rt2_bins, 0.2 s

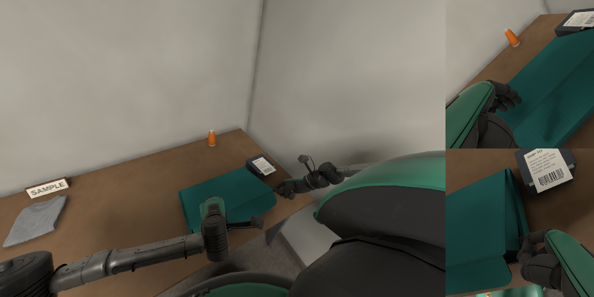R 270 -383 119, -15 82 -55, 74 -28 -61, 0, tips 28 81 91, 28 109 123, 5 40 64, -10 38 59, -22 38 55. L 294 -130 157, 8 -8 -99, -96 26 -10, 76, tips 15 -2 124, 21 -92 125, 4 -92 125, -13 -93 122, -28 -94 107. Base. Head -26 41. Camera 78 -37 689, 67 -33 -66, -43 -90 0

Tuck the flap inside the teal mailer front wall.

0 128 128 128 128 128 128 255 128 128 128 128 128 128 128 128 128 128 128 128 128 128 128 131 123 116 134 121 122 53 128 128 128 128 128 128 128 128 128 128 128 128 128 128 128 128 128 128 128 128
